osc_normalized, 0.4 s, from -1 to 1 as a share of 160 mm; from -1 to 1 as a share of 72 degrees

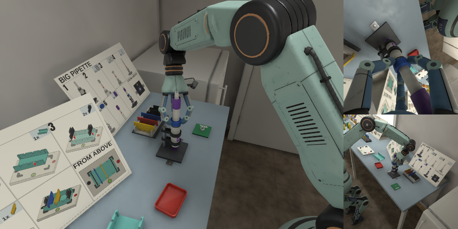R 376 -272 152, -18 43 -89, -34 82 46, 34, tips 0 -22 145, 23 12 146, -23 13 146. Camera 246 235 574, 22 -77 -61, -96 -28 1

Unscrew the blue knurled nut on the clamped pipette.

[-0.002, 0.000, -0.003, 0.000, -0.002, -0.091, 0.71, 0.000, -0.077, 0.031, 0.131, 0.050, 0.057, -0.130, 0.060, 0.058]
